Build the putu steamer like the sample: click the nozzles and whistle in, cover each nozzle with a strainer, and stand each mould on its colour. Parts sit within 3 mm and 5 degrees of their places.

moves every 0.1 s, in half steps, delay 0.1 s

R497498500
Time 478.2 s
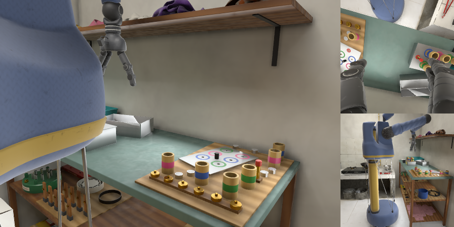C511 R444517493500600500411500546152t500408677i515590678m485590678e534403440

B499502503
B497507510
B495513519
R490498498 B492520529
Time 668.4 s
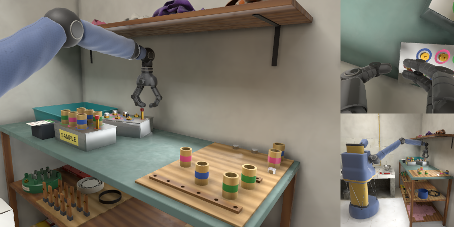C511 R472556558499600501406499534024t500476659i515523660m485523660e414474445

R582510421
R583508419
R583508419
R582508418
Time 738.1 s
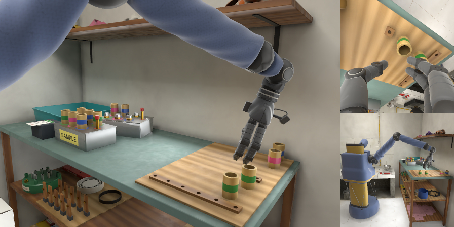C511 R558567426468594508477500403047t500465677i515534679m485534678e468462364

R510498485
hold
R497496500
hold
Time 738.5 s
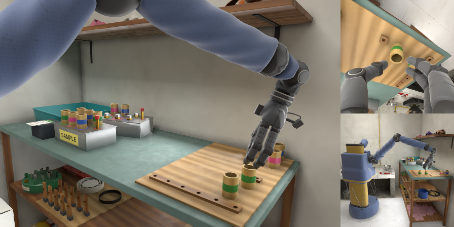C511 R562568421466594508477500403047t500465677i515534679m485534678e470465363

R497496500499500496500
R494494503496500484500
R491490503493500473500
R490488504492500466500
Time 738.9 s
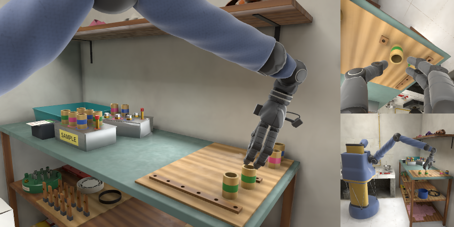C511 R562568421471595507477500403047t500465677i515534679m485534678e468462364

R490494504492500463500
R491500506492500463500
R493500504491500464500e447464543
R493500504491500464500e447468543
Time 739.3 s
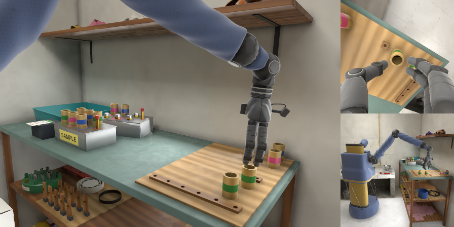C511 R561568422496600501477500403047t500465677i515534679m485534678e454450371

R491504503492500466500e451476544
R493516501496500479500e478496535
R497528500e510514521
R501540499e525524512
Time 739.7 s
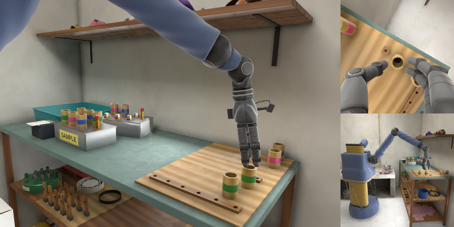C511 R561570423517598496477500403047t500465677i515534679m485534678e443443378

R500542497e527526510
R499528499e522520509
R497508497e515514507
R496498499e513512507
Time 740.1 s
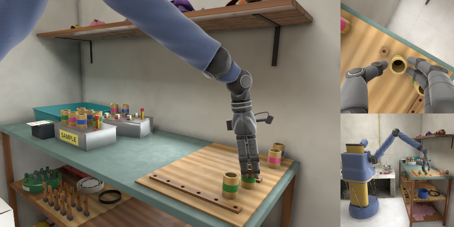C511 R561578423517598496477500403047t500465677i515534679m485534678e446446379

Re513512507
Rt500505500i500494500m500495500
hold
R499498499t500505500i500494500m500495500
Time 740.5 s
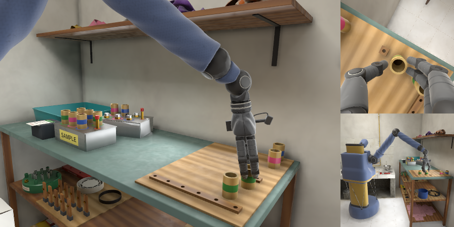C511 R561578423517598496477500403045t500466677i515533679m485533678e446446379

R499498499t500505500i500494500m500494500
Rt500501500i500499500
Rt500503499i500496499m500497499
Rt500508497i500493497m500495498
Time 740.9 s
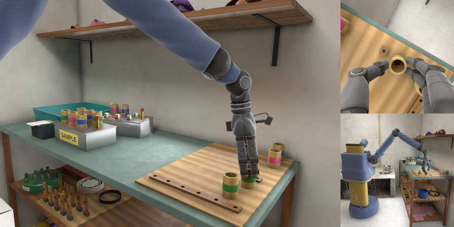C511 R561578423518598496477500403037t500469677i515529679m485529679e446446379

Rt500513496i500490497m500492497
hold
Ri500490497m500491497
hold
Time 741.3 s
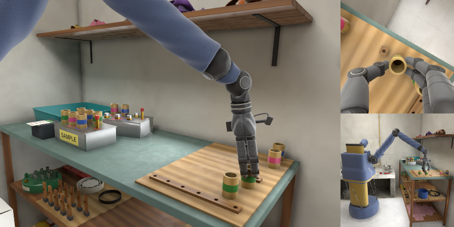C511 R561579423517598496477500403035t500470676i515528678m485528678e446446379

hold
Rm500492498
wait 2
R499488499
R496480501
R478470521500508500500
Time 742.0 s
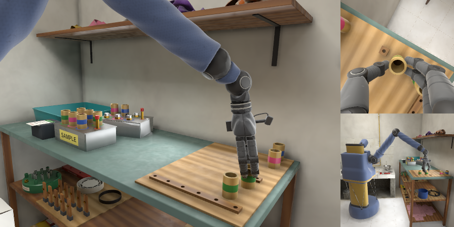C511 R561578423517598496477500403035t500470676i515528678m485528678e446446379

R457466542500516500500
R437470564500524500500
R425478575500528500500
R421484579500530500500
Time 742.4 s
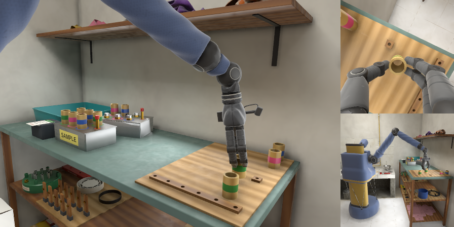C511 R553572431517598494467500406035t500470676i515528678m485528678e440442382

R421486579499530501500
R422484581500530503500
R422484581501530501500
R422484578501530501500
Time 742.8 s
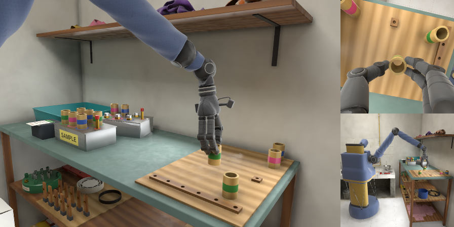C511 R536569449515598490447500415035t500470676i515528678m485528678e434441388

R421484579500530500500
R422484581500528500500
R422484581501530501500
R424484577501530501500
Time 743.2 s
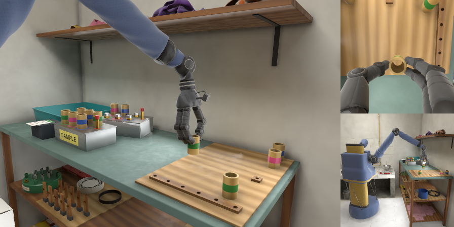C511 R520567466514598487430500429035t500470676i515528678m485528678e429441395

R422484578501530501500
R422484578501528501500
R422484578501528501500
R424484577501530501500
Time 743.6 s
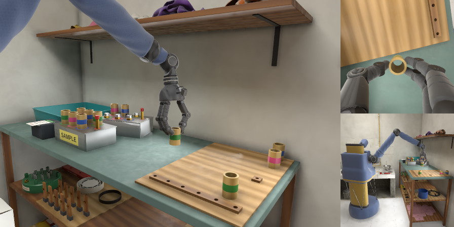C511 R503564483510598485416500446035t500470676i515528678m485528678e425443403

R424484579501530501500
R422484578501530501500
R422484578500530500500
R422482578500530500500
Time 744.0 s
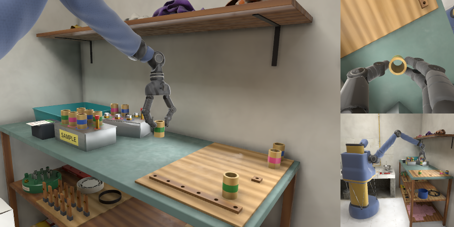C511 R487561501506598483406500466035t500470676i515528678m485528678e420447413

R421484579501530501500
R424484577501528501500
R424484577501528501500
R422482578501530501500
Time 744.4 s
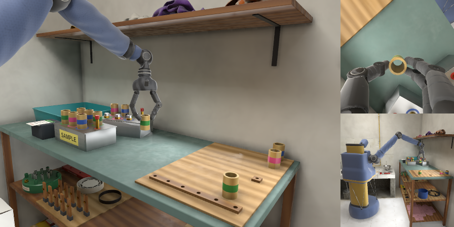C511 R471558518503598482401500487035t500470676i515528678m485528678e414452425

R422484578501530501500
R422484578501530501500
R422484578501530501500
R422482578501530501500
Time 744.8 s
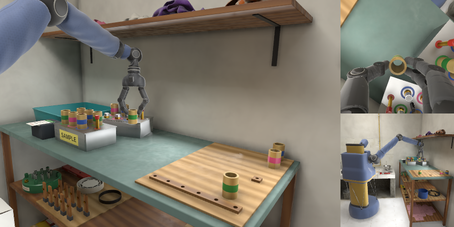C511 R454555535499598482400500509035t500470676i515528678m485528678e405460438

R422482575501530501500
R421484577500530500500
R425486575500528500500e452580569
R430488571501526501500e472560546
